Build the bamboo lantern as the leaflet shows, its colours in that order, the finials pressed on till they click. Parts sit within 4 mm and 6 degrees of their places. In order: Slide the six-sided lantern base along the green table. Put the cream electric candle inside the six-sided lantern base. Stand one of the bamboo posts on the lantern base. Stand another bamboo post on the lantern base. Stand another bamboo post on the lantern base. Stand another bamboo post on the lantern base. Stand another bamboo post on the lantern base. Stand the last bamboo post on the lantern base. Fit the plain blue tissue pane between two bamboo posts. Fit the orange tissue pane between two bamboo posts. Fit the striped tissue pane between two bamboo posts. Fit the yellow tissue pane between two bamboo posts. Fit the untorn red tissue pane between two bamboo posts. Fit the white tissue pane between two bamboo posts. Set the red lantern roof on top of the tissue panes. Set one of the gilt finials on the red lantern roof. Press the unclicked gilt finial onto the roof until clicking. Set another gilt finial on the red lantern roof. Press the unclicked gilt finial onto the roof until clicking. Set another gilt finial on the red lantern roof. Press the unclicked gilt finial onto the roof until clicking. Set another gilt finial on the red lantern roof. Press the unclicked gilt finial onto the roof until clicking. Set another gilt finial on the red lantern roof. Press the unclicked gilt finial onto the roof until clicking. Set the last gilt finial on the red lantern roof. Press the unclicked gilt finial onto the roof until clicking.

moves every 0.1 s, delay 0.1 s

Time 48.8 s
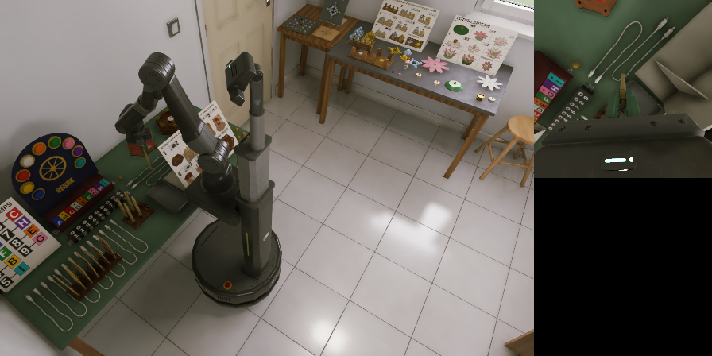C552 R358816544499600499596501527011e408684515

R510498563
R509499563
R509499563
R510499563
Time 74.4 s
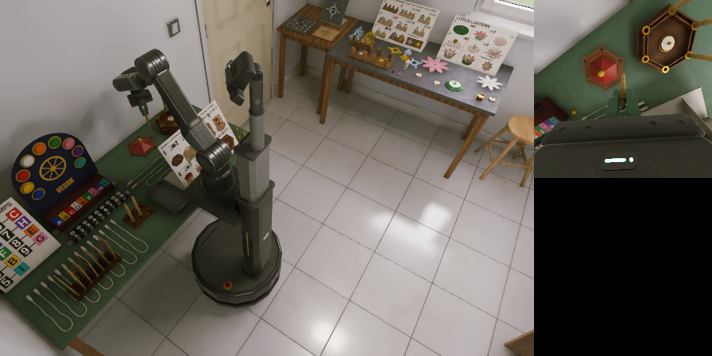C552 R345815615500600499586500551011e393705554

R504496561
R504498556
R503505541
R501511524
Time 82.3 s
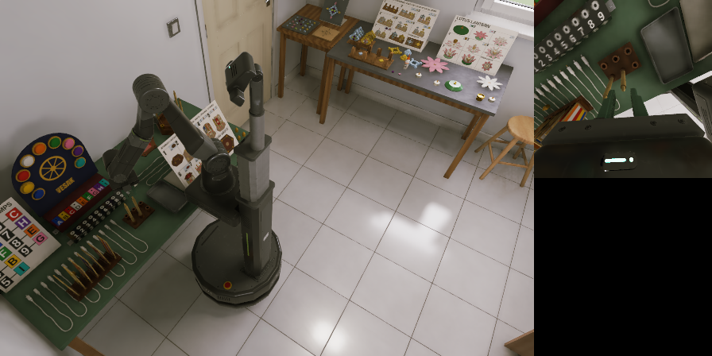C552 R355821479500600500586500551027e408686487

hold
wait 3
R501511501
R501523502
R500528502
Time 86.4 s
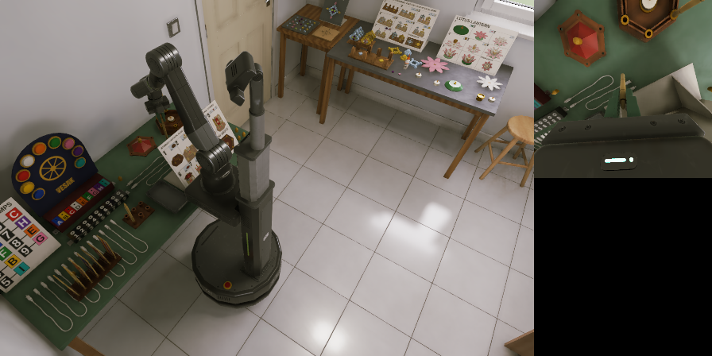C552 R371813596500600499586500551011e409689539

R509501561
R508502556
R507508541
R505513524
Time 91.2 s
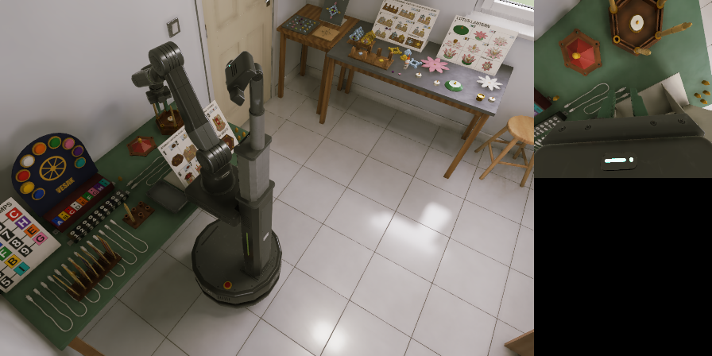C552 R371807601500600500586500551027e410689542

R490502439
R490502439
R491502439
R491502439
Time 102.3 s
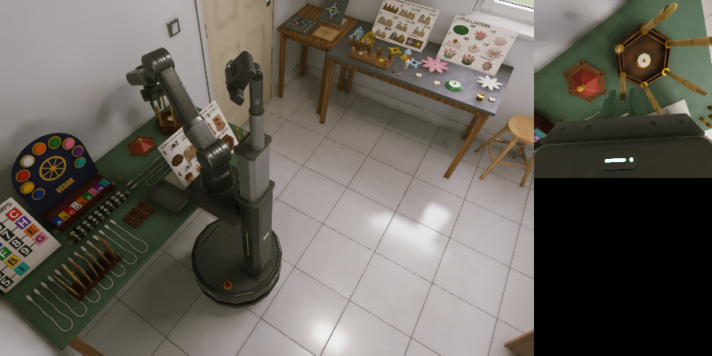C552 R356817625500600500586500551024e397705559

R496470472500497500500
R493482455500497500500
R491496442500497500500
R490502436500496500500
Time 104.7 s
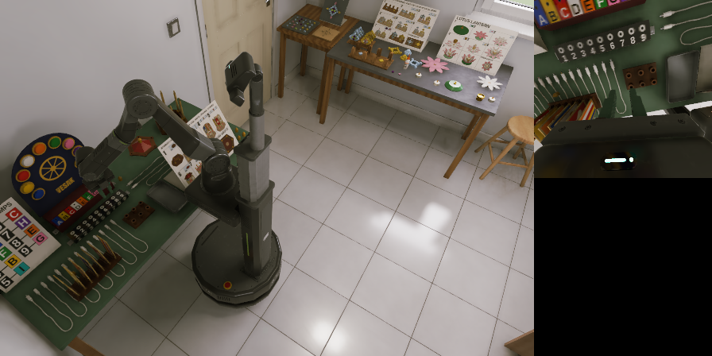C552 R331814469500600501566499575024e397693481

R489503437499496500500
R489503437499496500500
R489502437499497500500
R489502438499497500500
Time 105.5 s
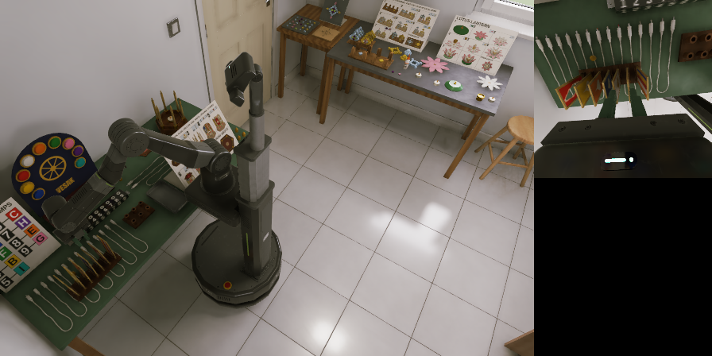C552 R322817416500600500558500582024e390709455

R497523482
R499514495
R500504500499499500500
hold
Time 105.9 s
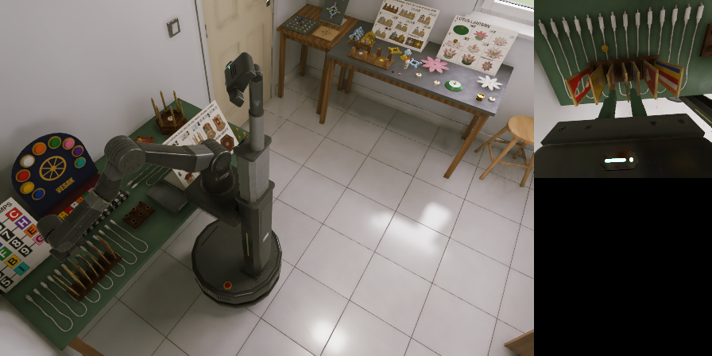C552 R320825405500600501555499583024e387718448

hold
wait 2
R501499502
R501499503
hold
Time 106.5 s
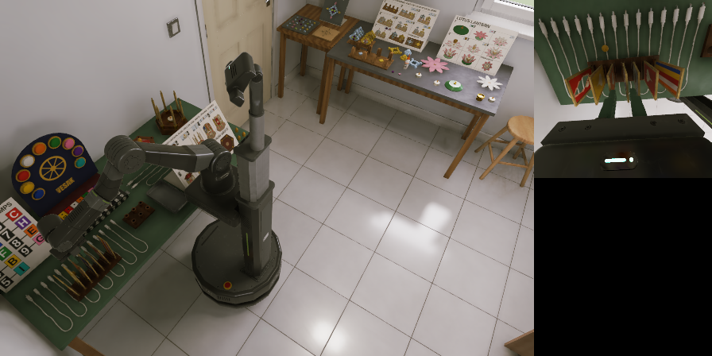C552 R320825406500600500555500584024e387717448

hold
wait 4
R500508502
R500516504
R500519503
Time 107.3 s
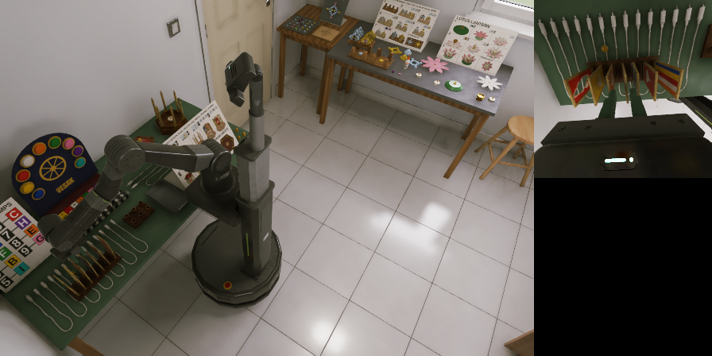C552 R320826406500600500555500584024e387718448

R500516501
R500509500
hold
hold
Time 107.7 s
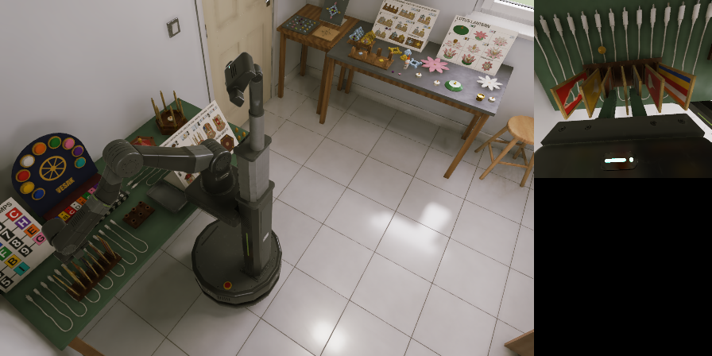C552 R320833407500600500555500584024e385721446

R501499501500500500476
hold
hold
hold
hold
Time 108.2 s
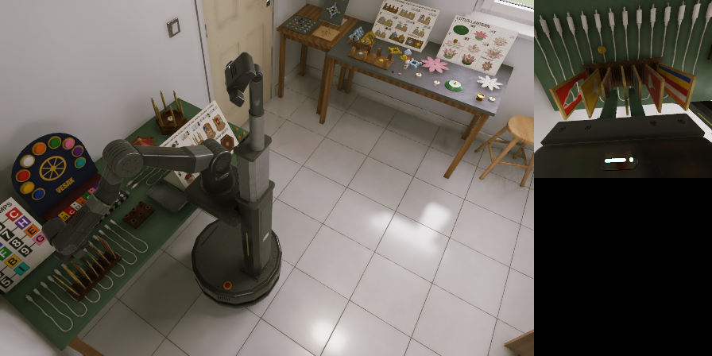C552 R320833407500600500555499584009e385721446

hold
hold
hold
R501486501
R501470501
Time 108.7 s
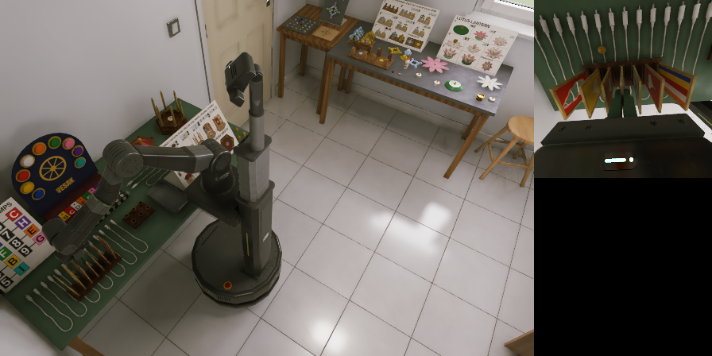C552 R320833407500600501555499584003e385721446

R501453501
R500443501
R500437501
R501437502500501500500
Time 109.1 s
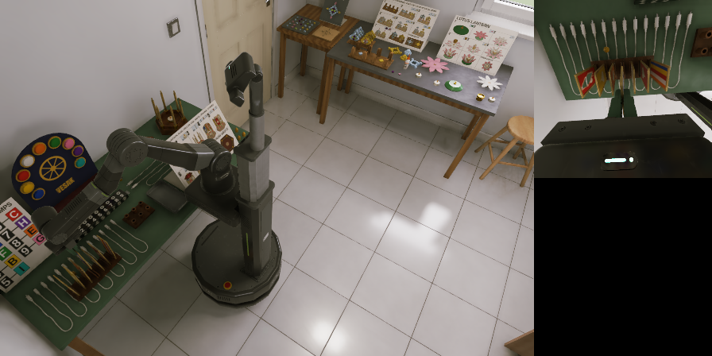C552 R320811407500600500555500584003e390713451

R503442512500502500500
R504450526500503500500
R506467543500504500500
R508486557500504500500
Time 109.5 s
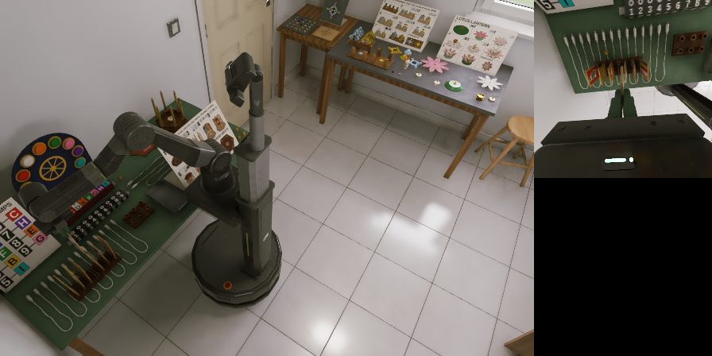C552 R321787415500600500558500582003e396702460

R508496563500504500500
R509498564501504500500
R509498564501503500500
R509498563500503500500
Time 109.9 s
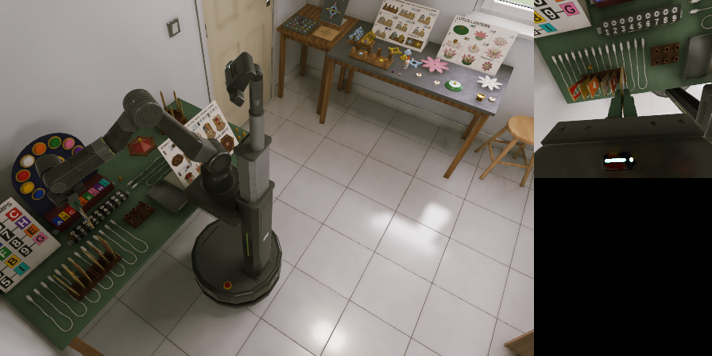C552 R324785442500600500563500578003e403692475

R509498563500504500500
R510498564501504500500
R509498564501503500500
R509498564501503500500
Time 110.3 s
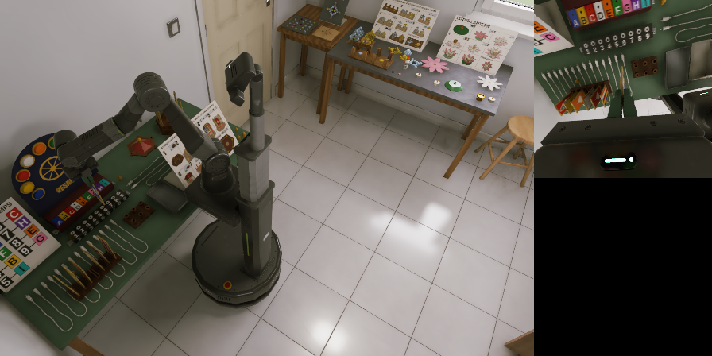C552 R328784474500600500567501574003e410685491

R509499563501503500500
R509499563501504500500
R509498564501504500500
R509498564500503500500
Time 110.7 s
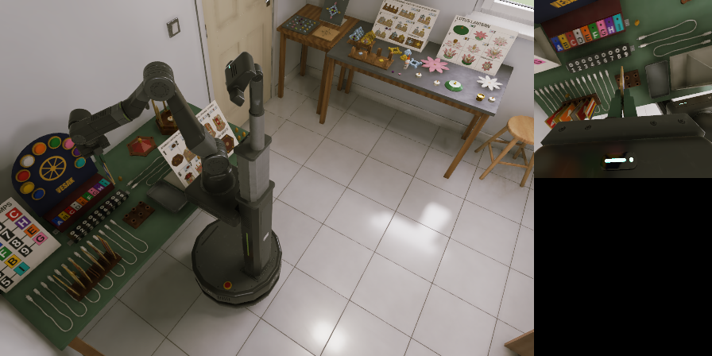C552 R332784499499600500571500571003e414683499

R509498564500503500500
R509498564501504500500
R509498564501504499500
R508498564501503499500
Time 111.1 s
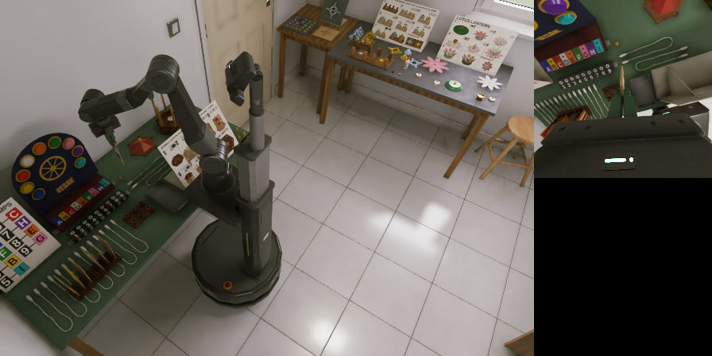C552 R335783527500600499574501567003e416682507

R508499564501503500500
R509499564501504500500
R509498564501504500500
R508498564501503500500
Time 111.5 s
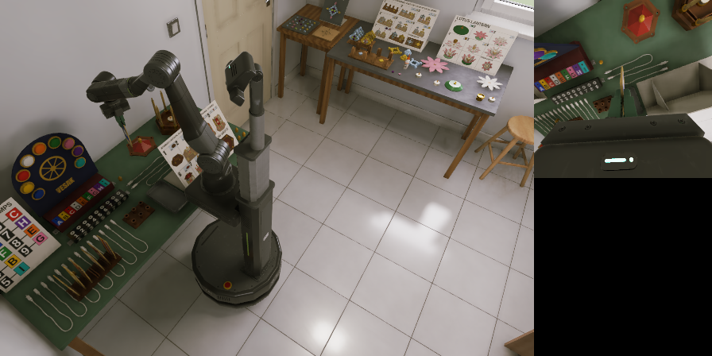C552 R340783559500600499578500562003e412683518

R508498564501503500500
R508498564501503500500
R508498563501504500500
R509499563501504500500
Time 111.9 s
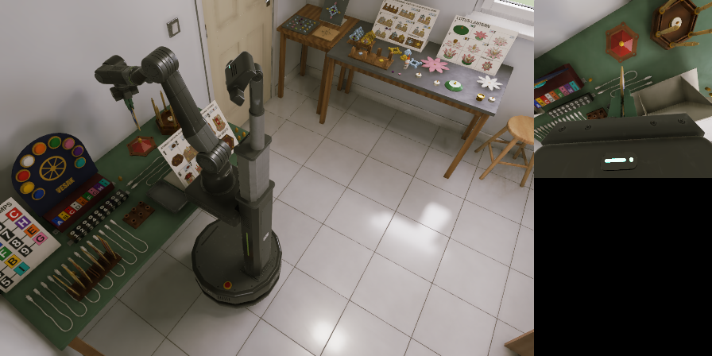C552 R343782587500600499582500558003e407688531

R509499563501503500500
R509498563501503500500
R509498562501504500500
R509498559500504500500
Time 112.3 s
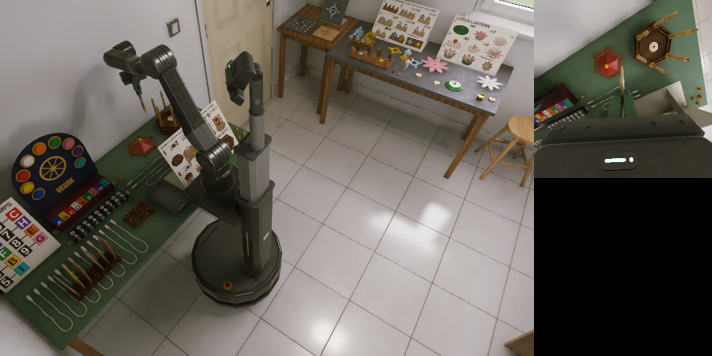C552 R346782615500600500585500553003e402695546

R507499548
R505499534501502500500
R503499516
R501499503
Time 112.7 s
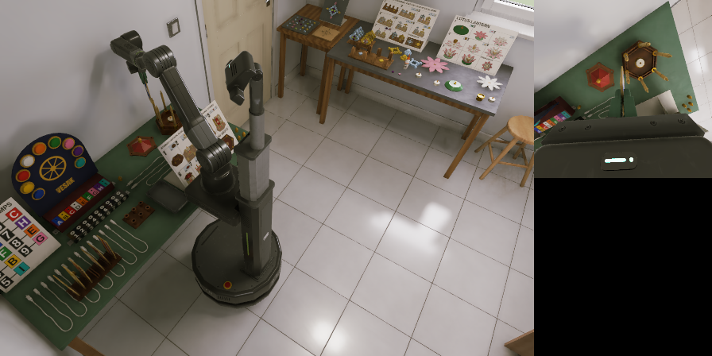C552 R349782631500600500586500551003e399701556

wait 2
R501499499
hold
R501499498
R501499497
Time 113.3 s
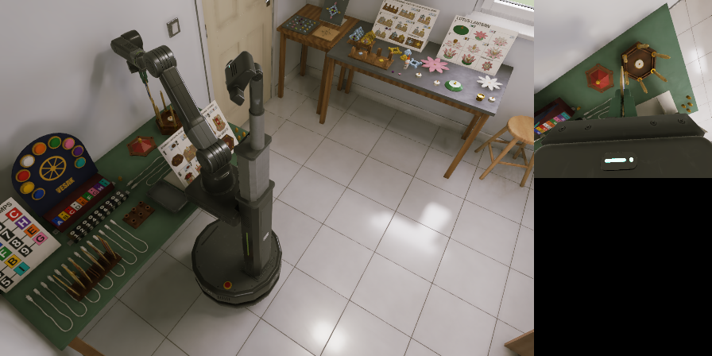C552 R349782632500600500586500551003e399702556

hold
hold
R500499499
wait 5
R502512499
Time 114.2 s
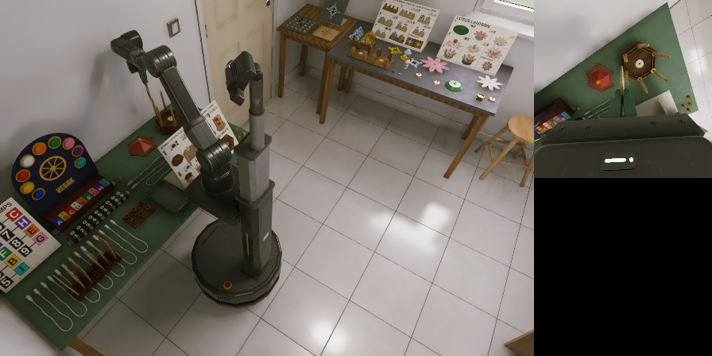C552 R349782631500600500586500551003e399702556

R503528500
R504544502
R504554502
R505557502
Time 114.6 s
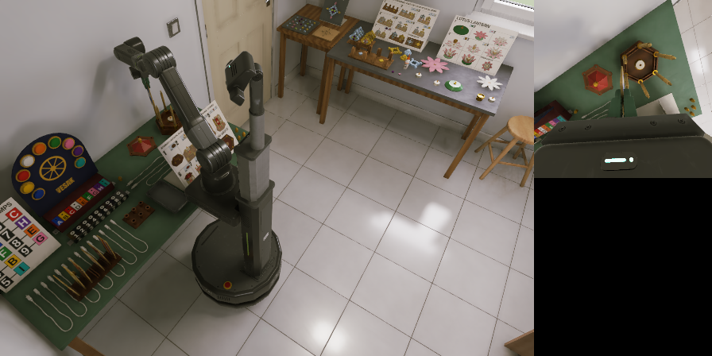C552 R350797632500600500586500551003e397706560

R505553502
R503539501
R502525499
R501517499
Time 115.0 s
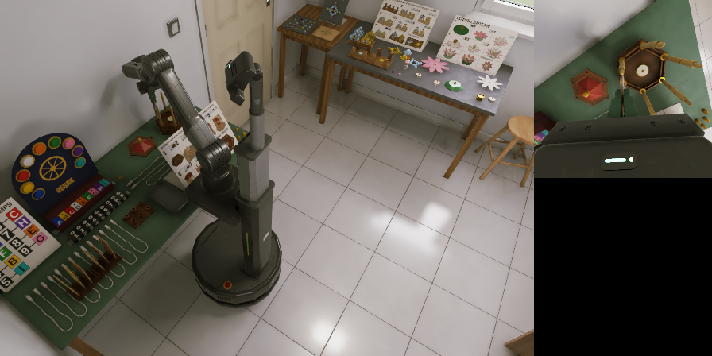C552 R351818633500600500586500551003e393712565

R501514499
R501514499
R501512499
R500507499
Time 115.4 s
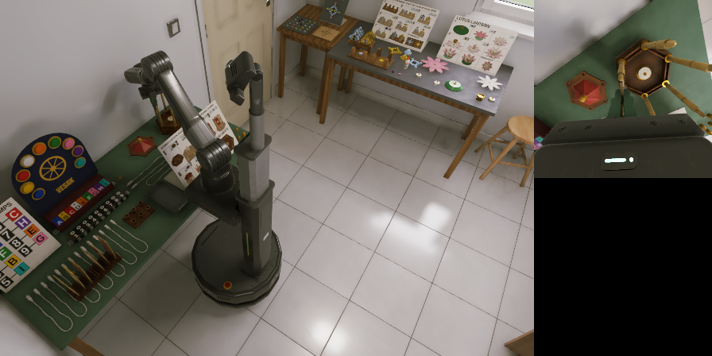C552 R351824633500600500586500551003e392714566

hold
hold
R500499499500500501516
hold
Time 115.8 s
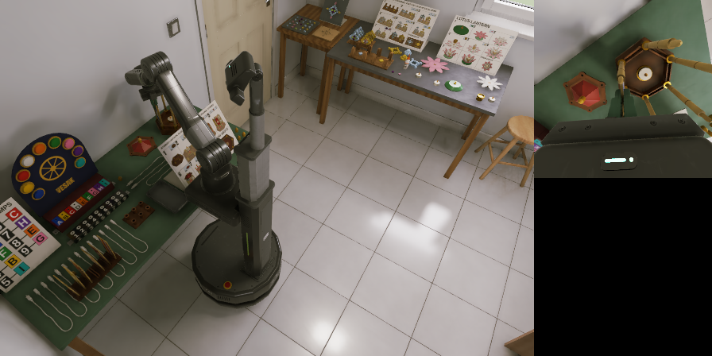C552 R351826633500600500586500551003e391715567

R501500499500500500500
hold
R500499499
hold
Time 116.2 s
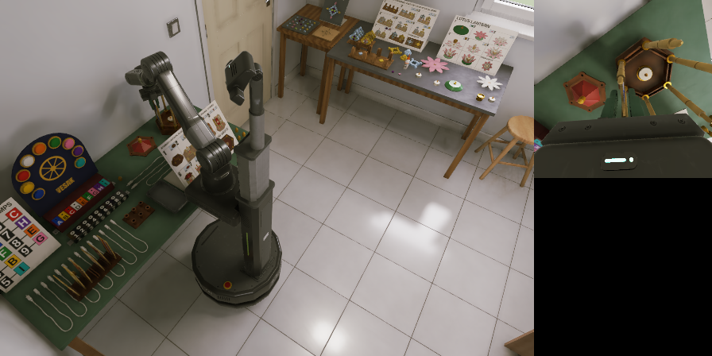C552 R351826633500600500586500551019e391715567

hold
hold
R501484499
R500469497500500500504
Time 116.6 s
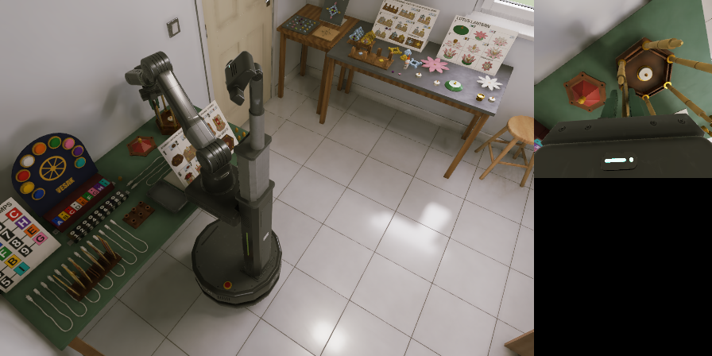C552 R351825633500600500586500551019e391715567

R499458488500498500500
R497457475500496500500
R494470457500496500500
R491488443500497500500
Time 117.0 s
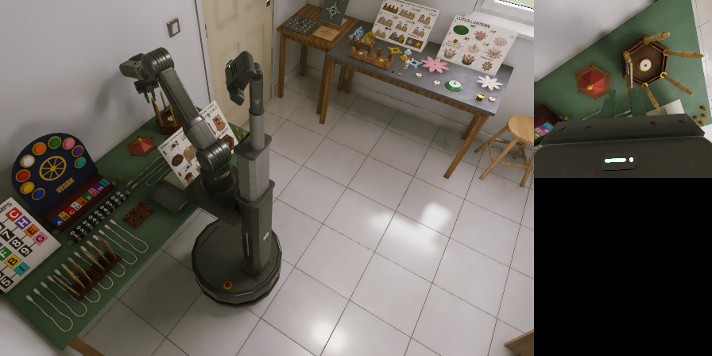C552 R350807622500600500584500554023e397703555

R490499437500497500500
R490502436500497500500
R491503436500496500500
R491503436499496500500
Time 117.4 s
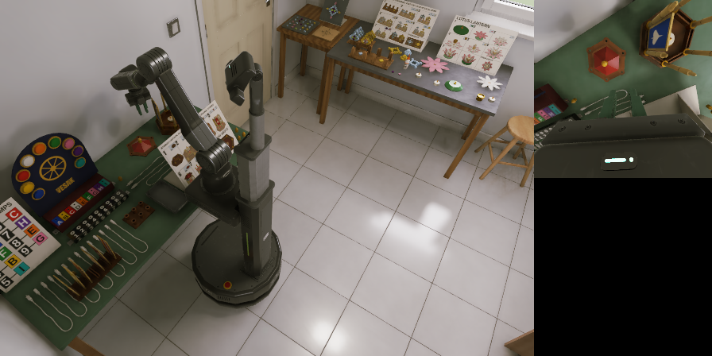C552 R346807597500600501582500558023e398696543

R491502436499497500500
R490502436500497500500
R490502436500497500500
R491503437499497500500
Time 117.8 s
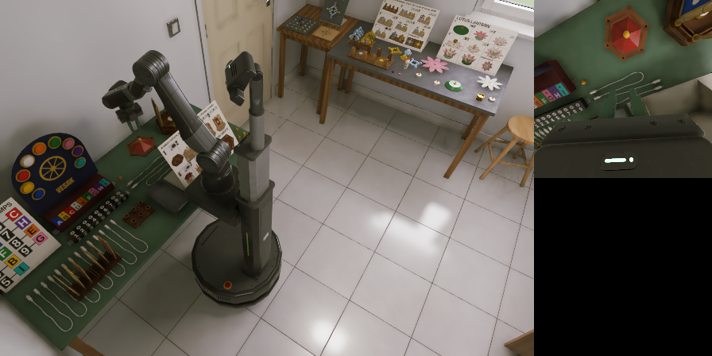C552 R341809569500600501578499562023e399691529

R491502437499496500500
R491502437499496500500
R490502437499497501500
R490503437499497501500
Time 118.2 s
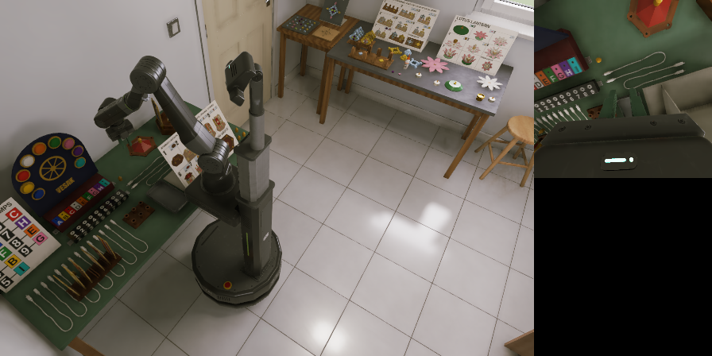C552 R337810537500600501574500567023e400688513

R490503437499497500500
R490503437499497500500
R490503437499497500500
R490502437499496500500
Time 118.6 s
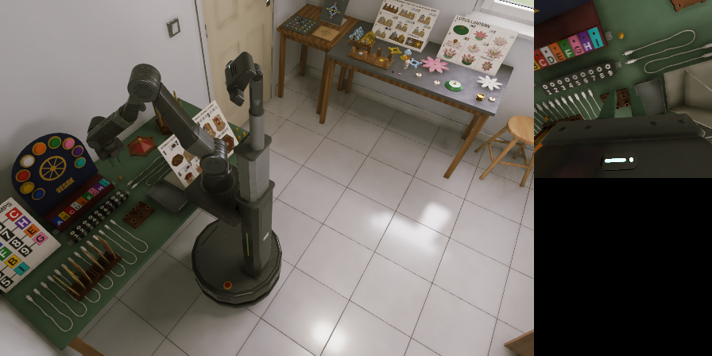C552 R333812512500600501572500570023e399688504

R490502437500496500500
R490502437500497500500
R490503437499497500500
R490503437499497501500
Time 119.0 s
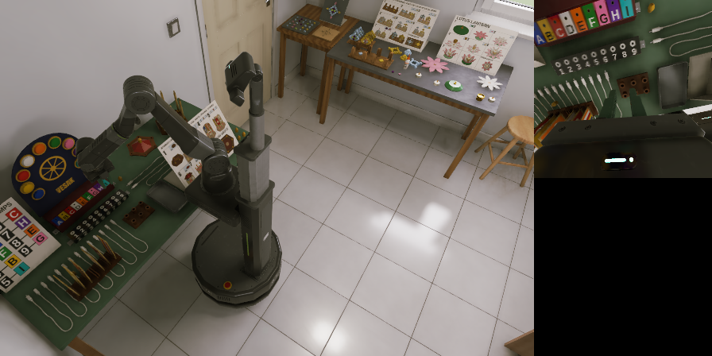C552 R329813484500600501568499573023e397691491

R490502437499497501500
R490502437499496500500
R489503438499496500500
R490503438499497500500
